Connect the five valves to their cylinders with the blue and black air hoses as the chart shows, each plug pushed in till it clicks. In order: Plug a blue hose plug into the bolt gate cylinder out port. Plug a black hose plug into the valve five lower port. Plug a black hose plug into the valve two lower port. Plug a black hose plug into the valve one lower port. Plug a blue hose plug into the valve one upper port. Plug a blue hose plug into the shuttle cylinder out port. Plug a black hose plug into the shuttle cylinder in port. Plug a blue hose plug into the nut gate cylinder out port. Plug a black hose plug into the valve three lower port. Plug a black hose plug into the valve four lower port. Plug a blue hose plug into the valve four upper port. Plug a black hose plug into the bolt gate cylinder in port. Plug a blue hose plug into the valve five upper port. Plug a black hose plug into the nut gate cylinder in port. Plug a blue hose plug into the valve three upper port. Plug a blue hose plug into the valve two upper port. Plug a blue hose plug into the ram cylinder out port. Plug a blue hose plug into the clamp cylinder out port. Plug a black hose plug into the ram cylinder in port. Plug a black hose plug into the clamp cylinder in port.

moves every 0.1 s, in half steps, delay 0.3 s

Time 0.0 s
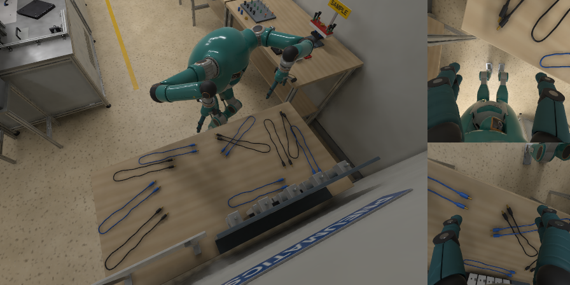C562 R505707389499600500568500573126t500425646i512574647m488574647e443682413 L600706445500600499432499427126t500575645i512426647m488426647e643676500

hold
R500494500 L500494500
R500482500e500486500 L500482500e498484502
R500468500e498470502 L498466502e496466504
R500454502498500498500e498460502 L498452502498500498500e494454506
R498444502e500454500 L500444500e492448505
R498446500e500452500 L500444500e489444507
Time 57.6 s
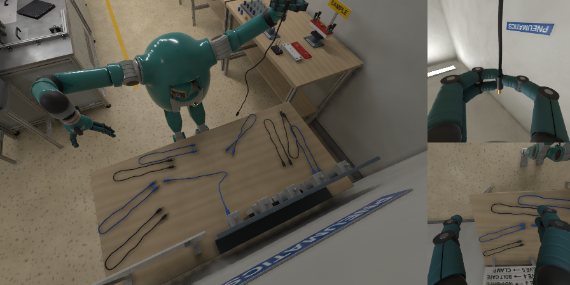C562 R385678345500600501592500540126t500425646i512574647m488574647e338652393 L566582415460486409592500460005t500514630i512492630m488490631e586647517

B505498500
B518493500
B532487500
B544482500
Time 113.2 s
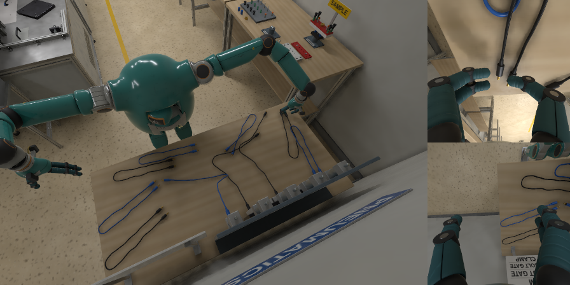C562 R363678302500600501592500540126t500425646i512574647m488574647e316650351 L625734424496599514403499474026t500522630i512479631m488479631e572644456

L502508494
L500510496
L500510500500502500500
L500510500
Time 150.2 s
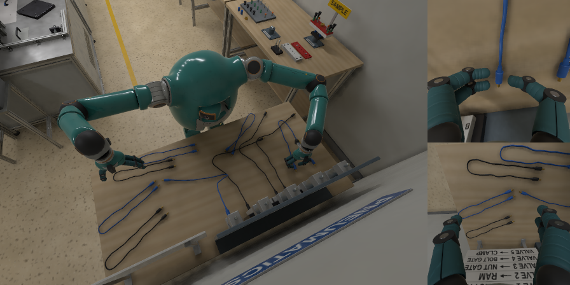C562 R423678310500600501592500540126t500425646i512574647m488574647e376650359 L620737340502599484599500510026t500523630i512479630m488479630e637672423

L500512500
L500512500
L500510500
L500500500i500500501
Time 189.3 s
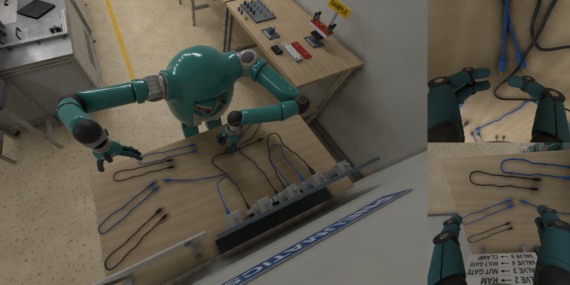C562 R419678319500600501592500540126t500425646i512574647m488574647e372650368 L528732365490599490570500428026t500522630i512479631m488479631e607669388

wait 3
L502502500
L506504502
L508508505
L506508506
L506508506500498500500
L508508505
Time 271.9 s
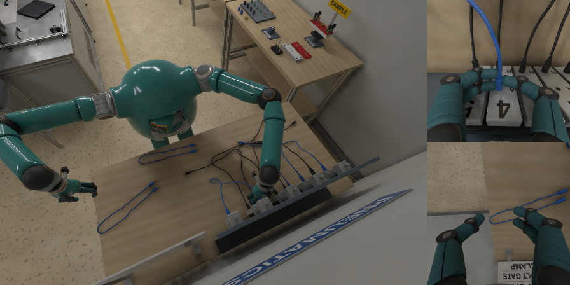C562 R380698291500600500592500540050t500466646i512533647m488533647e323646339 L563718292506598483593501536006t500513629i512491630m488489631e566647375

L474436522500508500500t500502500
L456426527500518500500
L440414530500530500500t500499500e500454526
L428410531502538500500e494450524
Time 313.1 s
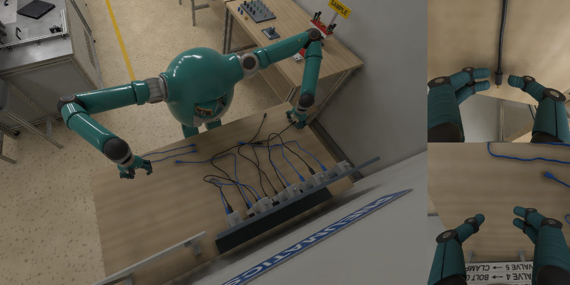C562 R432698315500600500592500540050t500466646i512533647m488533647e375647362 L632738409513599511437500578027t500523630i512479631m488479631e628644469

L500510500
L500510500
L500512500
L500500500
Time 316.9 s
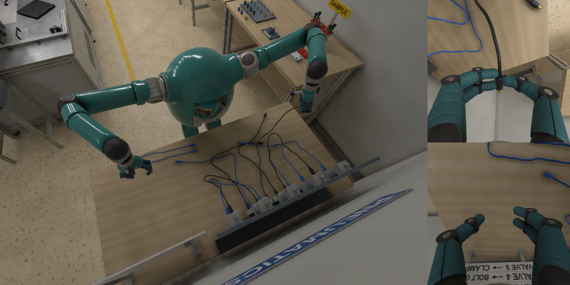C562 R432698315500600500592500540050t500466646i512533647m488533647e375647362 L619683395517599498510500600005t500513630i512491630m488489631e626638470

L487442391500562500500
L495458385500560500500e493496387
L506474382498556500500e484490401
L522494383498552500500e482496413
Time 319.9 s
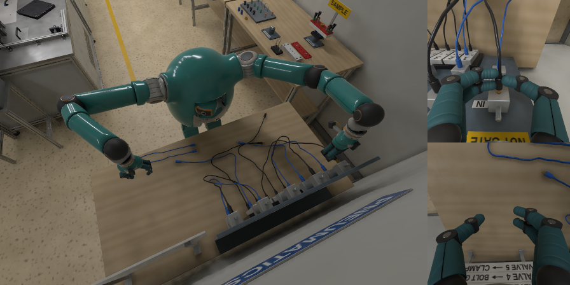C562 R432698315500600500592500540050t500466646i512533647m488533647e375647362 L627670325505599488592500538005t500513630i512492630m488489631e617641401

L505498488
L505498488
L507500486
L507500484
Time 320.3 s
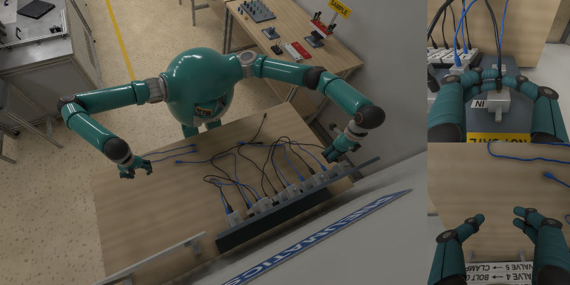C562 R431698315500600500592500540050t500466646i512533647m488533647e375647362 L628671323505599488592500538005t500513630i512492630m488489631e616641399

L507500482500500500500
L507500482
L507500482
L509500479
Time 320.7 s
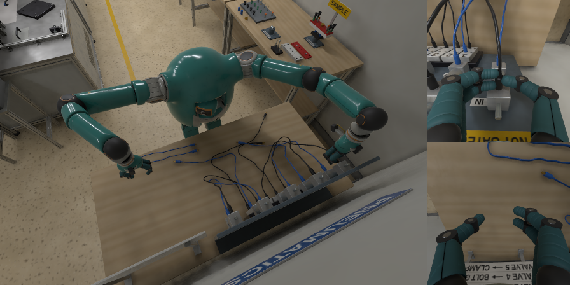C562 R431698315500600500592500540050t500466646i512533647m488533647e375647362 L629671321505599488592500538005t500513630i512492630m488489631e613640396

L502502496500500500500
hold
hold
hold
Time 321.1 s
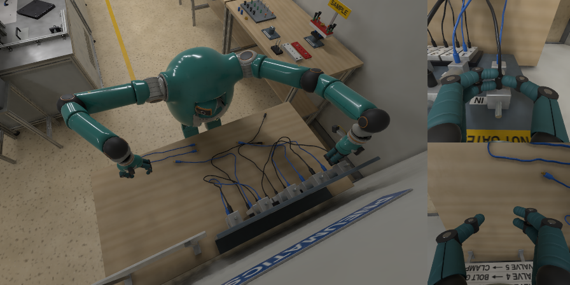C562 R431698315500600500592500540050t500466646i512533647m488533647e375647362 L629670321505599489592500538005t500513630i512492630m488489631e611640394

hold
hold
L498500500498500500500
L498500504
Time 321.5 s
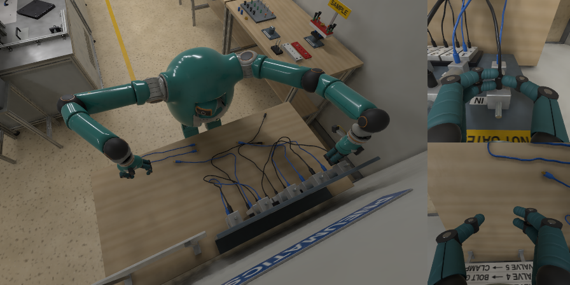C562 R431698315500600500592500540050t500466646i512533647m488533647e375647362 L629671321505599489592500538005t500513630i512492630m488489631e613640395

L498500504
hold
hold
L498500502t500487491i500510494m500512493
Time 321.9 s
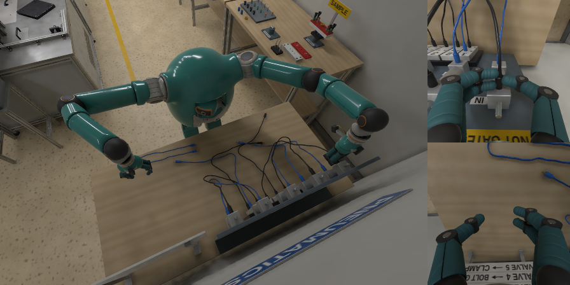C562 R432698315500600500592500540050t500466646i512533647m488533647e375647362 L629671321505599488592500538005t500513630i512492630m488489631e614641397

L498500500t500496496i500501497m500503496
Lt500505499i500491500m500493499
L498494504t500509501i500489501m500490500
L495474510t500510502i500488502m500489501
L491458515500502500500t500506500i500493500m500494500
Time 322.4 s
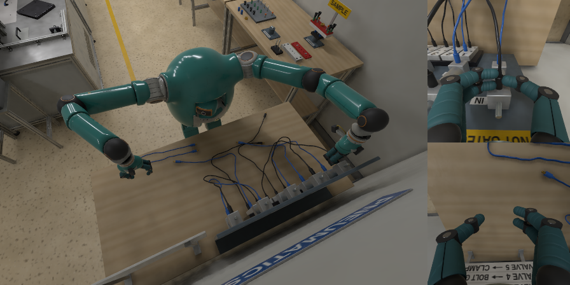C562 R432698315500600500592500540050t500466646i512533647m488533647e375647362 L629671321505599488592500538006t500514629i512491629m488489631e614641396

L470458528500514500500t500502499i500497500
L445472541500528500500e525482542
L423488551500544500500t500499500e534490558
L408502554500558500500e533498554
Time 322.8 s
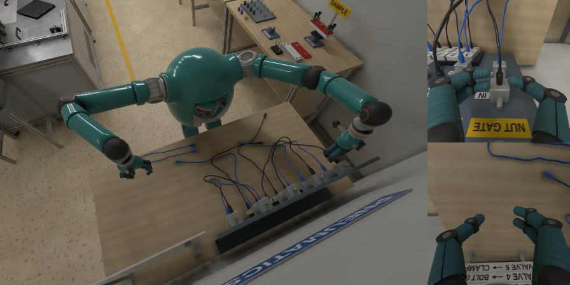C562 R432698315500600500592500540050t500466646i512533647m488533647e375647362 L626664324504599488594500534027t500523629i512479630m488479630e614638399

L406524554502568500500
L413540548502572502500
L423552543502574502500
L429558541500574502500
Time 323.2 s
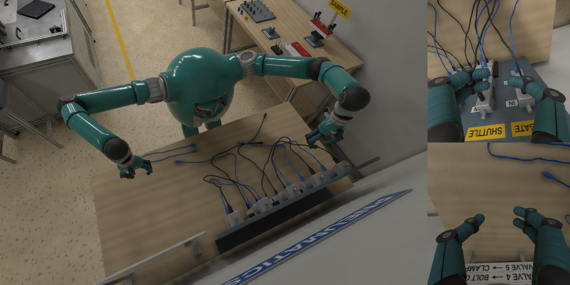C562 R432698315500600500592500540050t500466646i512533647m488533647e375647362 L610663334501599486600499502026t500522629i512479630m488479630e620636408

L431562538500574502500
L435562538502574502500e513528513
L436562536502574502500e510526507
L434562536502572502500e506524500
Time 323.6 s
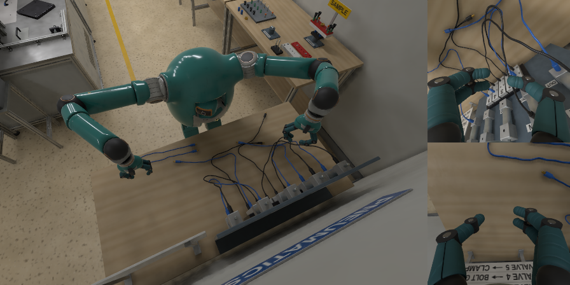C562 R432698315500600500592500540050t500466646i512533647m488533647e375647362 L594674343494599488587499450026t500522629i512479630m488479630e625642414

L431564538500572502500
L429566539500572502500
L427570541502572502500
L425568541500568500500
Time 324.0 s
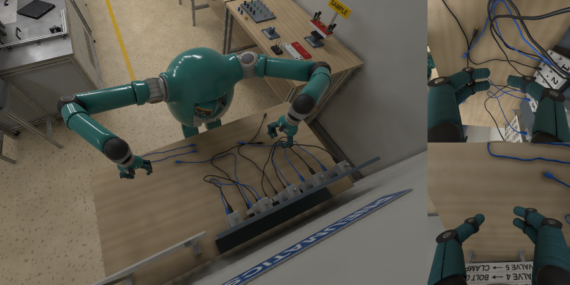C562 R432698315500600500592500540050t500466646i512533647m488533647e375647363 L577689352488599494542499409026t500522629i512479630m488479630e627649415

L429566537500558500500
L438560536500546502500
L448548531502528502500
L458538523500512500500
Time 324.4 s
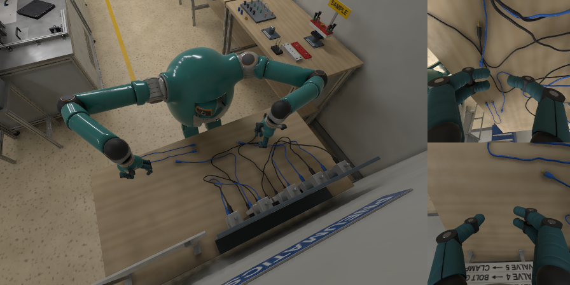C562 R432698315500600500592500540050t500466646i512533647m488533647e375647362 L563702360487599500498499400026t500522629i512479630m488479630e626656411

L477522513
L492508505
hold
hold
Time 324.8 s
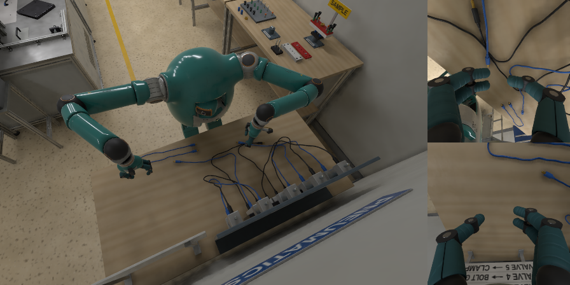C562 R432698315500600500592500540050t500466646i512533647m488533647e375647362 L553712366487599502480499402026t500522629i512479630m488479630e624663405

B499500500
B491500500
B480501500
L498498506500500500500 B473502500
B478502500
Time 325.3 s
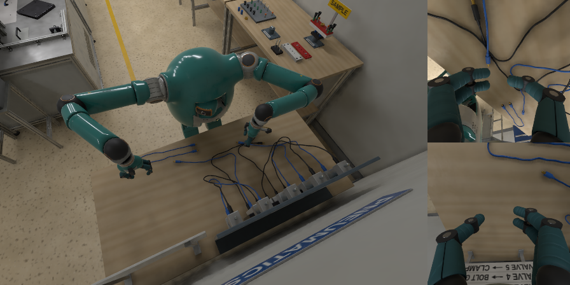C562 R432698315500600500592500540050t500466646i512533647m488533647e374647364 L553712366486599502481500402026t500522629i512479630m488479630e623663406

hold
hold
hold
hold
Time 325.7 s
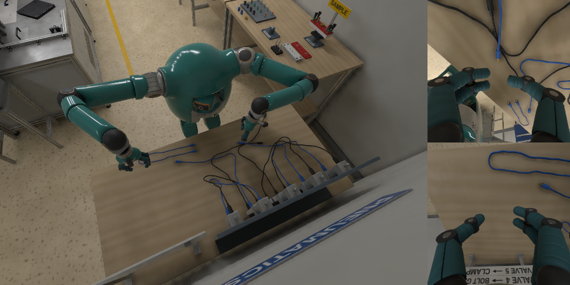C562 R428697325500600500592500540050t500466646i512533647m488533647e372647371 L549712376487599502480499402026t500522629i512479630m488479630e620663414

hold
hold
hold
hold
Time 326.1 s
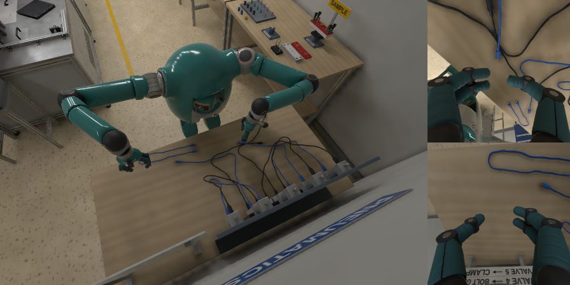C562 R428698323500600500592500540050t500466646i512533647m488533647e372647371 L550712375486599502481500402026t500522629i512479630m488479630e620663414

hold
hold
L500518500
L500540500
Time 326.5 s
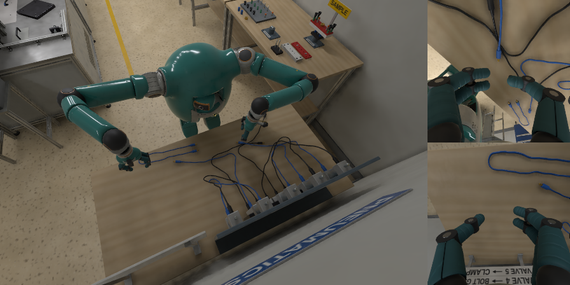C562 R429698323500600500592500540050t500466646i512533647m488533647e372647371 L550712375486599502481500402026t500522629i512479630m488479630e620663414

L498556500
L498562500
L498560500
L500552500
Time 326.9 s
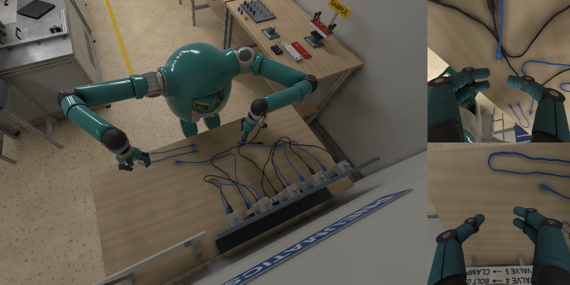C562 R428698323500600500592500540050t500466646i512533647m488533647e372647371 L550718375486599503481500402026t500522629i512479630m488479630e621667414

L500542500
L500532500
L500516500
hold
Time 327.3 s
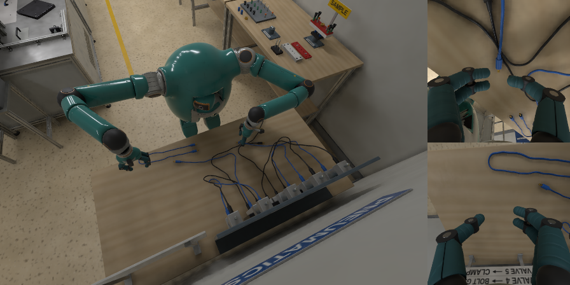C562 R428698323500600500592500540050t500466646i512533647m488533647e372647371 L549729375486599503481500402026t500522629i512479630m488479630e620673414

L500500500
hold
hold
hold
hold
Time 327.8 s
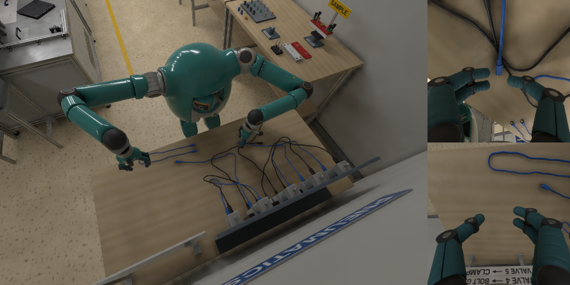C562 R428698323500600500592500540050t500466646i512533647m488533647e372647371 L549733375486599502481500402026t500522629i512479630m488479630e620675415

L503500514499500492500t500509500i500491500m500492500
L506500528497498484500t500514505i500483508m500483508
L506500532497498482500t500515507
L506500526497498484500t500509506
L505500516499498490500m500497502
hold
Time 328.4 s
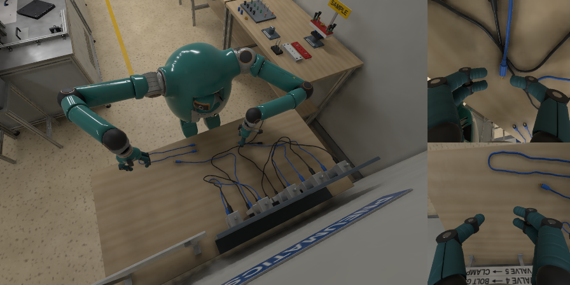C562 R428698323500600500592500540050t500466646i512533647m488533647e372647371 L550733378492600501481500402041t500529631i512471633m488471633e620674414

hold
hold
Lt500501500
L500502500
